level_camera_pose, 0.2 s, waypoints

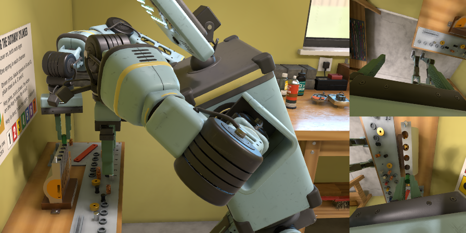R -303 439 1024, 0 100 1, -96 0 -27, 12. L -118 341 705, -1 100 0, -11 0 99, 110. Base. Camera 608, 2 34 94, 100 -4 0
R424610506500600501404500473012 L470585426499600500489500599110 B500500500

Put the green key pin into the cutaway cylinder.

R424613506500600501404500474000
